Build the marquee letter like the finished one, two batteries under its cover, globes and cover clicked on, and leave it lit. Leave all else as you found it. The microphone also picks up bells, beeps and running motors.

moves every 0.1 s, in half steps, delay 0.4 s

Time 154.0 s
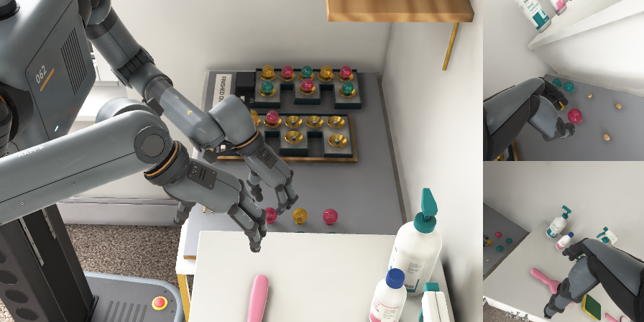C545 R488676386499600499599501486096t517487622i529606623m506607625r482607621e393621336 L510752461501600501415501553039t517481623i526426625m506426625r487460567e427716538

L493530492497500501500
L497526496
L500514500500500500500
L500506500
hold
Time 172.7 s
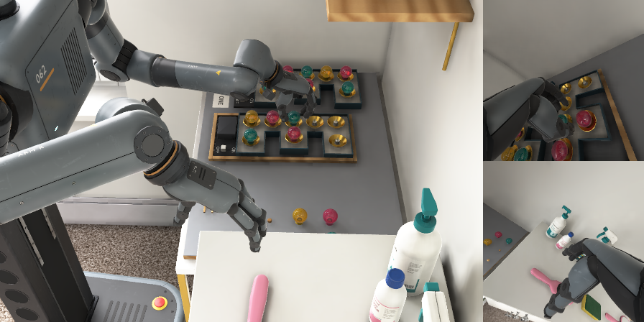C545 R488676386499600499599501486096t517487622i529606623m506607625r482607621e393621336 L527747526502600501406502466038t517481623i526426624m506426624r487459562e417715543

L501500409500536500500
L498502410500536500500
L498500410500536500500
L500500411500536500500
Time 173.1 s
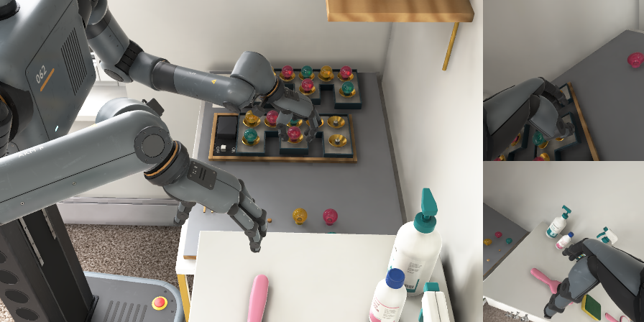C545 R488676386499600499599501486096t517487622i529606623m506607625r482607621e393621336 L527747507501600501400501493038t516481624i526426625m506426624r487460566e421715543

L500500411499536502500
L500502411499534502500
L498502414498534499500
L499510426498530499500
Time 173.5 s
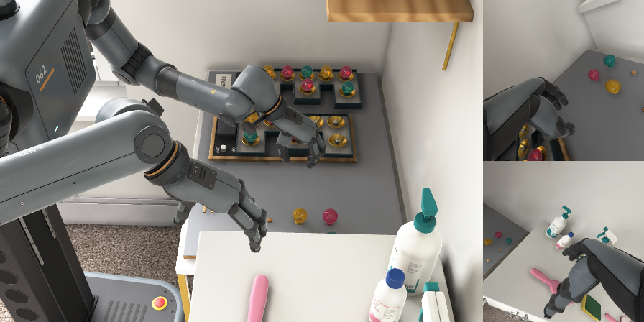C545 R488676386499600499599501486096t517487622i529606623m506607625r482607621e393621336 L527747487502600502402501520038t516481624i526426625m506426624r487460567e427715540

L498516441500524500500
L499522462500516500500
L500524482500508500500
L500516496
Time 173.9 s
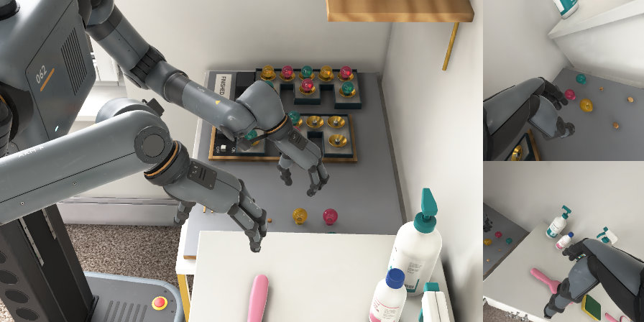C545 R488676386499600499599501486096t517487622i529606623m506607625r482607621e393621336 L527748470501600501409501542038t516481624i526426625m506426624r487460567e435715535

L500506500
hold
hold
hold
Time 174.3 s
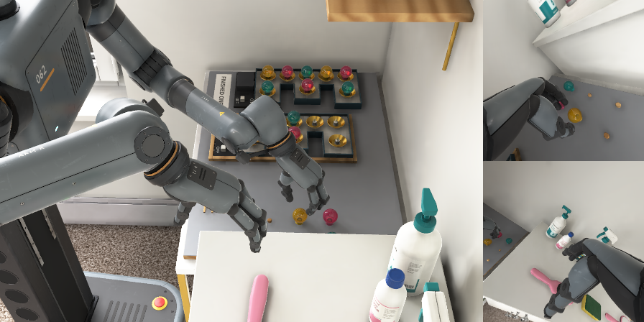C545 R488676386499600499599501486096t517487622i529606623m506607625r482607621e393621336 L527753461501600502416500553038t516481624i526426625m506426624r487460567e439714532

L496512494497500501500t500504500i500496500m500496500
L492524489496500503500
L493528492
L497522496
L501514498
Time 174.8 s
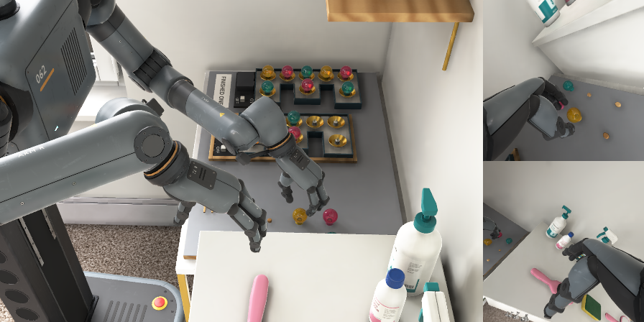C545 R488676386499600499599501486096t517487622i529606623m506607625r482607621e393621336 L527753461501600501415500553038t516481624i526426625m506426624r487460567e439714532

L500504500
hold
hold
Lt500495500i500503500m500502500
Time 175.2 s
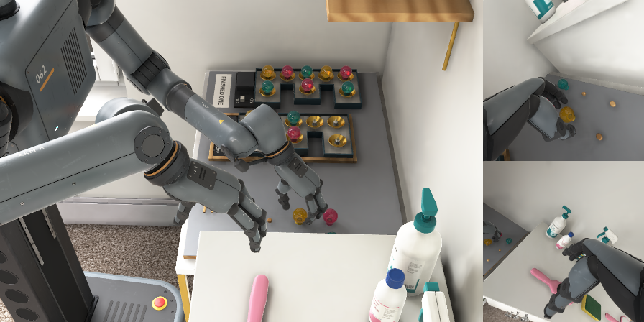C545 R488676386499600499599501486096t517487622i529606623m506607625r482607621e393621336 L525758459500600500415500553045t516484624i526422625m506422624r487460567e437715531

Lt500490500i499509500m500508500
Lt500487500i499512500m500512500
Lt500495500i499506500m500511500
Lt500495500i499506500m500505500
Lt501496499i500503499m500501499
Lt502486496i499507498m500504498r500500498
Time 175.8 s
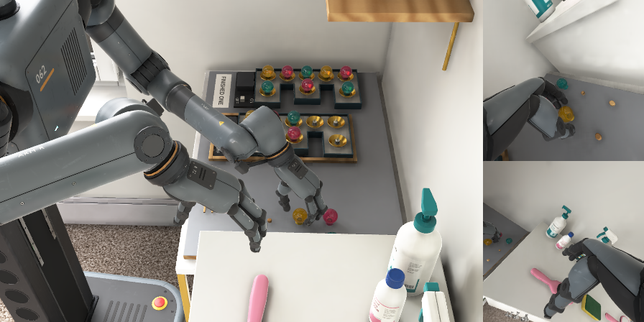C545 R488676386499600499599501486096t517487622i529606623m506607625r482607621e393621336 L525759459500600500415500553039t516481624i526425625m506424624r487460567e437715530

Lt502478493i499511497m500509496r500500497
L500496500t502484495i499509497m500507497
L501480503t501486496r500500497
L501462507500498500500r500500497
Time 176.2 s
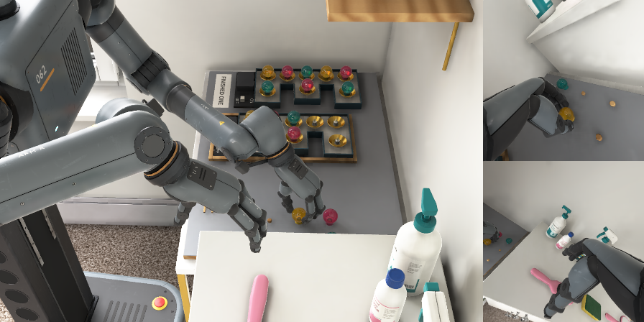C545 R488676386499600499599501486096t517487622i529606623m506607625r482607621e393621336 L526759459500600500415500553026t516475624i525432625m506432625r487460567e437715530

L504448524500488500500i499508498m500507498
L508444546499478502500r500500497
L514458572499470502500
L517480591500466500500t502484495i499509498m500508497r500500497e479498530
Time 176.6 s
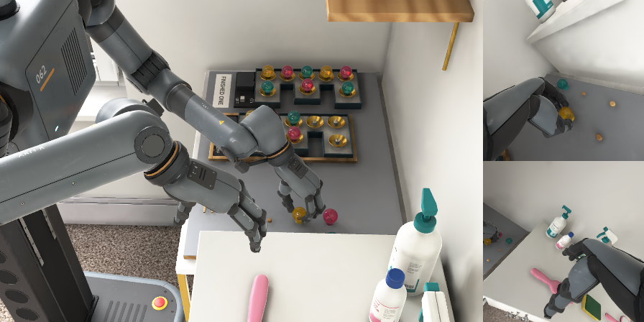C545 R488676386499600499599501486096t517487622i529606623m506607625r482607621e393621336 L526757459500600500415500553024t516472623i525433624m506432624r487460564e438715531

L518496598500464500500t503481494i499510497m500509497r500499498e476498530
L519500601500462500500t502483495i499510498m500508497r500499498
L517502600502462501500t502485496i499509498
L517500600502462501500r500499499
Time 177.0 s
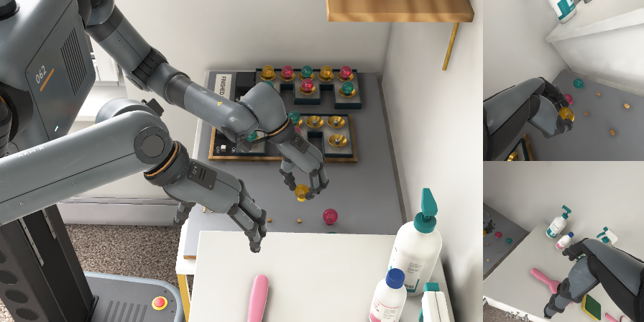C545 R488676386499600500599501486096t517487622i529606623m506607625r482607621e393621336 L527747468500600499409500540024t516472623i525433624m506432624r487460560e436715534

L517502600502462501500t502486497i499508498m500507498
L519502601500462500500t502486496r500499499
L517502600500462500500r500499499
L518500598502464501500
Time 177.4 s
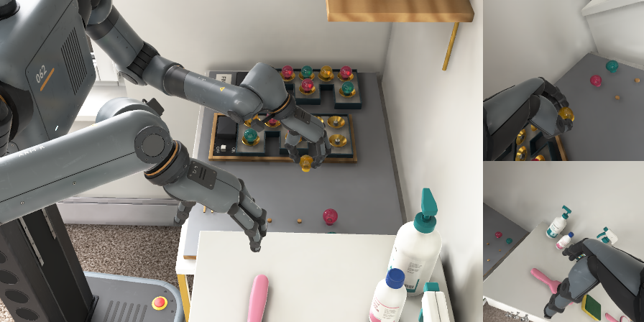C545 R488676386499600499599501486096t517487622i529606623m506607625r482607621e393621336 L531746490500600499401500514023t516472623i525433625m506432624r487459558e431714539

L518500598502464501500t502485496i499509498
L518500594503464499500t502486497i499508498
L514502580501470498500t502485496i499509498
L512504566500476500500t502486496e508492511
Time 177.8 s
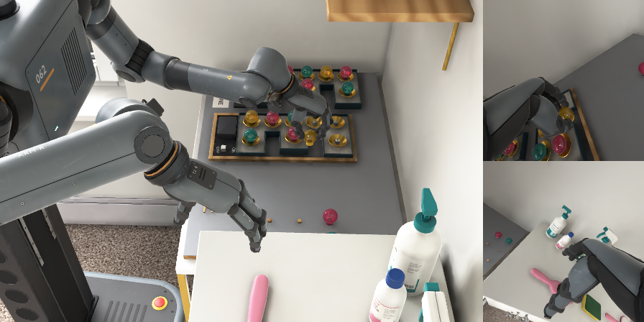C545 R488676386499600499599501486096t517487622i529606623m506607625r482607621e393621336 L535746512500600498401500485024t516472623i525433625m506432624r486458557e428714541

L507508548502484501500i499508498
L506512532502492501500
L504510515
L500502504501498498500
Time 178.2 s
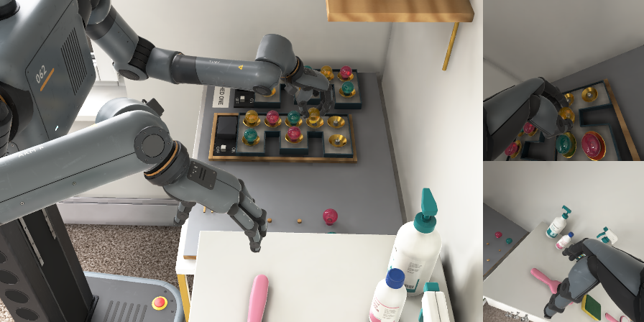C545 R488676386499600499599501486096t517487622i529606623m506607625r482607621e393621336 L538746530500600499407500462024t516473623i525433625m506432624r486457556e429714542

hold
L498500499500500500500
hold
hold
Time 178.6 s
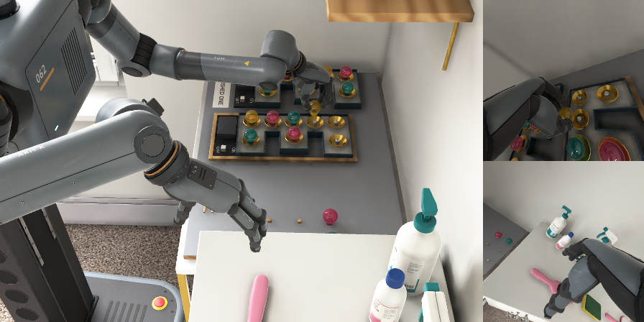C545 R488676386499600499599501486096t517487622i529606623m506607625r482607621e393621336 L540748540500600499412499453024t516473623i525433625m506432624r486457556e430713544

hold
L500500496
L501500489
L502502487
L501502489
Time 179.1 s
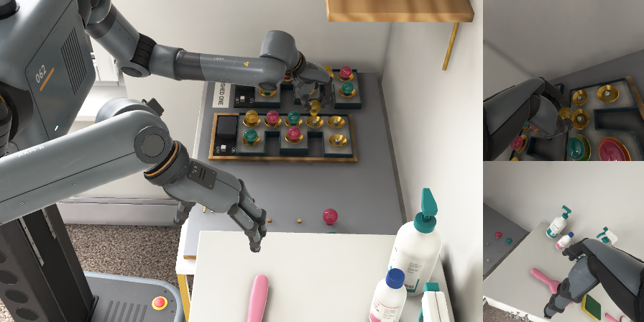C545 R488676386499600499599501486096t517487622i529606623m506607625r482607621e393621336 L540748540500600499412500453024t516473623i525433625m506432624r486457556e430713544

L501504489
L500506491
L501508494
L502510496
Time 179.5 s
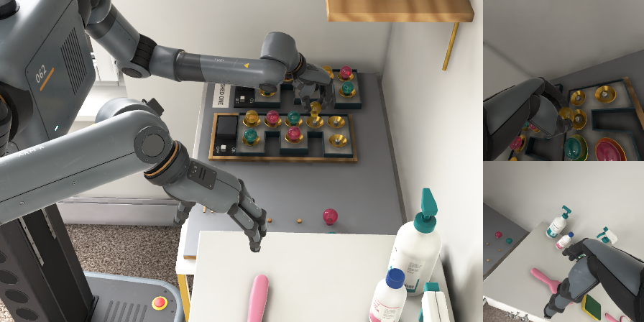C545 R488676386499600499599501486096t517487622i529606623m506607625r482607621e393621336 L540749538500600499412500453024t516473623i525433625m506432624r486457556e430713543

L501510498
L500510500
L500512500
L498512499
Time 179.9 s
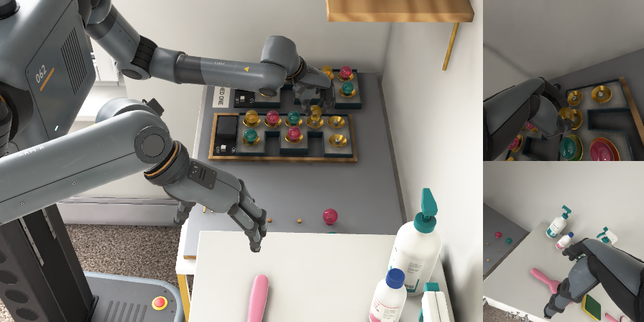C545 R488676386499600499599501486096t517487622i529606623m506607625r482607621e393621336 L540750536500600499412500453024t516473623i525433625m506432624r486457556e430713542

L498510499
L500510500
L500512500
L500512500
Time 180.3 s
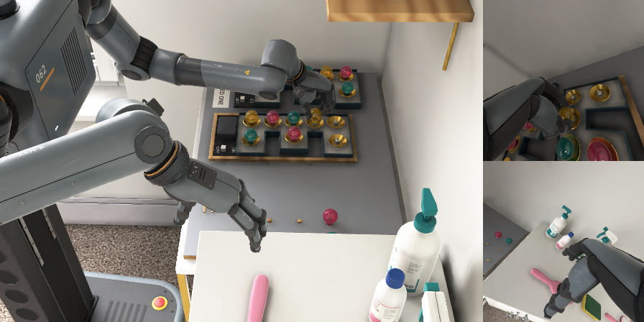C545 R488676386499600499599501486096t517487622i529606623m506607625r482607621e393621336 L540752536500600499412500453024t516473623i525433625m506432624r486457556e430714542

L498514499t502485496i499509497m500508497
L498518499t502483495i499510497m500509497
L500524500t503480494i499511497m500510496
L498528499t503479494
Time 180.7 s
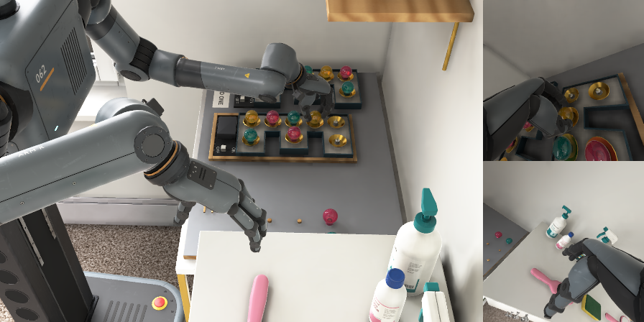C545 R488676386499600499599501486096t517487622i529606623m506607625r482607621e393621336 L540754536500600499412500453024t516473623i525433625m506432624r486457556e430714541

L497530501t503478493m500509497
L497534501
L497538501
L497542501
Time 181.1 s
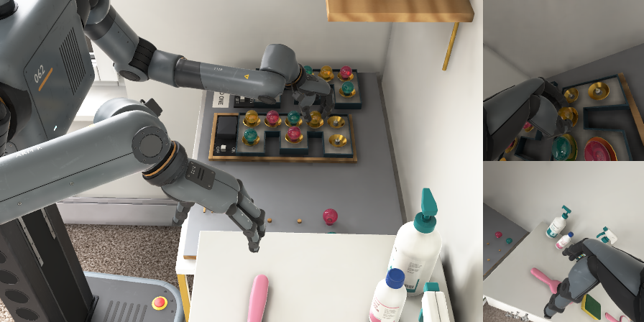C545 R488676386499600500599501486096t517487622i529606623m506607625r482607621e393621336 L541755536501600500412501453023t516473623i525434624m506432624r486457556e430714541

L505504503499500502500
L505504503
hold
hold
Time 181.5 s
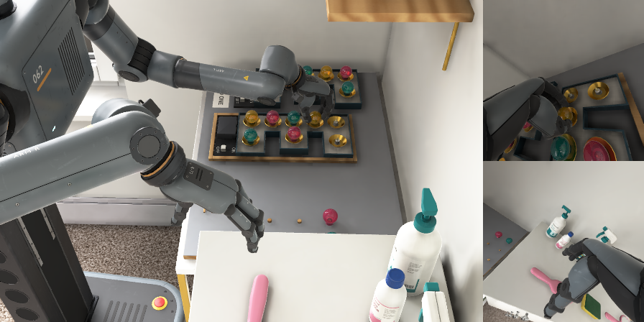C545 R487676386499600500599501486096t517487622i529606623m506607625r482607621e393621336 L541755536502600500412502453023t515473623i525434624m506432623r486457556e430714541

hold
hold
Lt502486497i500506499m500505499
L502506501t500498500i500501500m500501500
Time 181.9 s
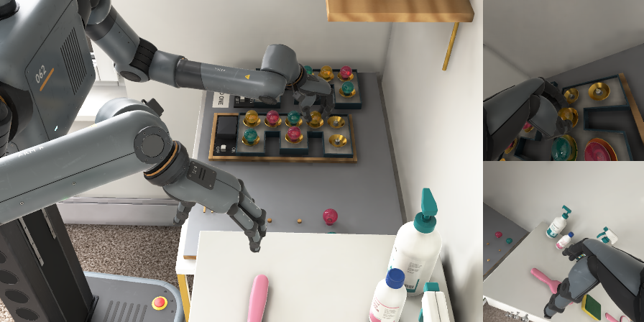C545 R488676386499600499599501486096t517487622i529606623m506607625r482607621e393621336 L541755536501600500412501453023t515474623i525435624m506433624r486457556e430714541

L502504501t500501500i500499500m500499500
L503502499t500501500i500499500m500498500
L502498501t500501500i500498500m500498500
L500492500t500502500i500497500m500497500
L500478496501502498500t501505500i501493500m500495500r500501503
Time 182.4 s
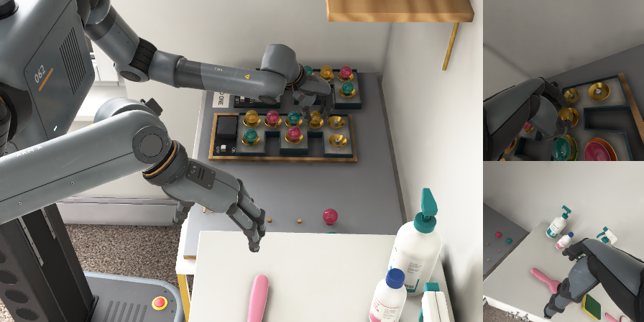C545 R488676386499600499599501486096t517487622i529606623m506607625r482607621e393621336 L541755536501600499412501453025t515475623i525434625m506432624r486457556e430714541

L500466482501504498500r500501505
L501466453500514500500t501503500r500501505
L502474425500526500500t501501500i500498500r500501506
L503484403500532500500r500501505
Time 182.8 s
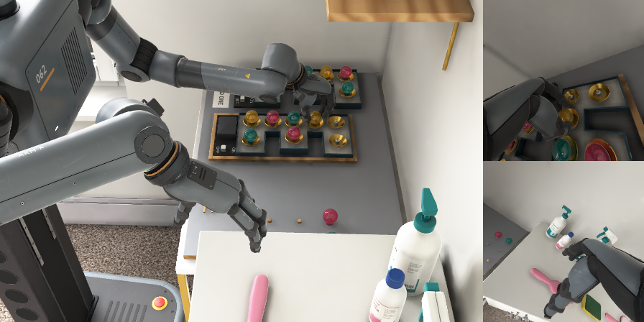C545 R488676386499600499599501486096t517487622i529606623m506607625r482607621e393621336 L541754536501600500412501453030t515477623i525431625m506429624r486457556e430714541

L503494392500536500500r500501504
L502500389500536500500e521498486
L503500387500536500500r500500501
L503500387500536500500r500500501
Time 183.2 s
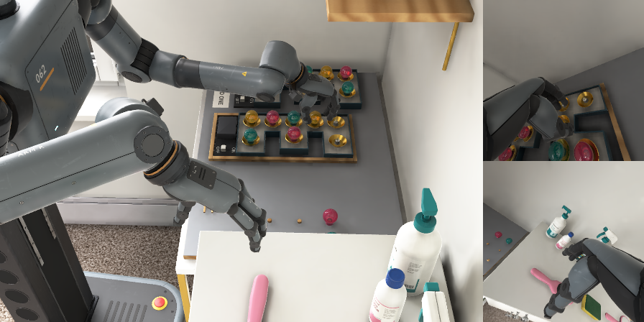C545 R488676386499600499599501486096t517487622i529606623m506607625r482607621e393621336 L541747524502600500406502465038t516481623i526426625m506426624r487459563e431714540

L503500387500538500500
L502498389500538500500
L502498389500536500500
L502500389500536500500
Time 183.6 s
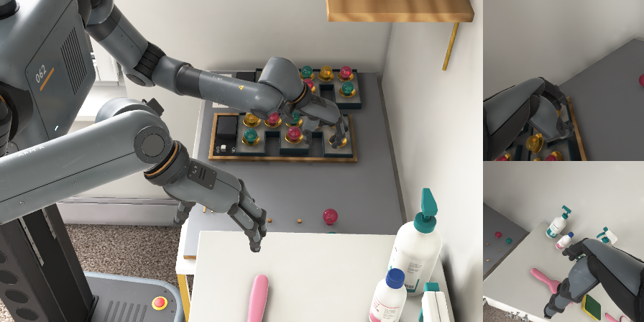C545 R488676386499600499599501486096t517487622i529606623m506607625r482607621e393621336 L542747500501600500400501492039t516481623i526426625m506426624r487460566e435714536

L502500389498536499500
L503500392498536499500
L503500399500534500500
L503506414500528500500
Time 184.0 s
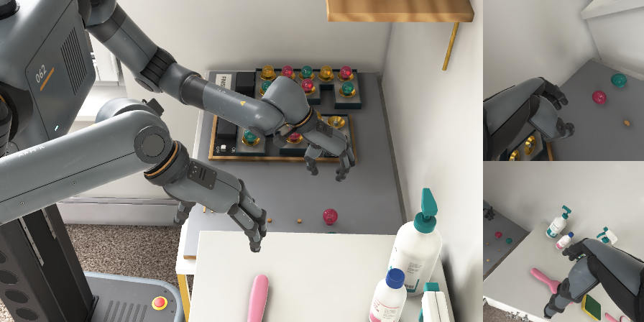C545 R488676386499600499599501486096t517487622i529606623m506607625r482607621e393621336 L542747475501600501402501520039t516481623i526426625m506426624r487460567e442713530

L501514431498524499500
L499522457498516499500
L501524480
L499518493500502500500
